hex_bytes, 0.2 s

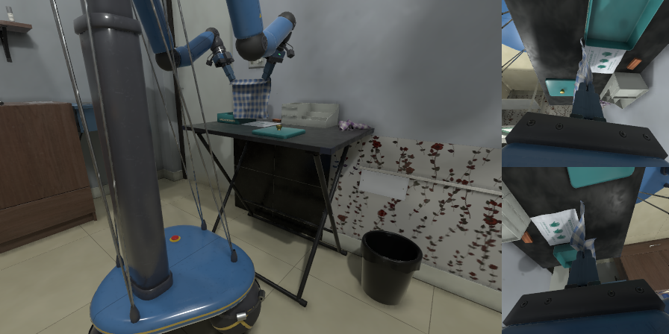R 68 -55 1158, -33 90 27, -63 0 -78, 2. L -96 -54 1288, 43 88 -17, 63 -16 76, 2. Base. Camera 922, 0 31 95, 100 0 0

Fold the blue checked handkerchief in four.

80181282B800800800FFF8007EC82C81E7FF7F4F5E800800800
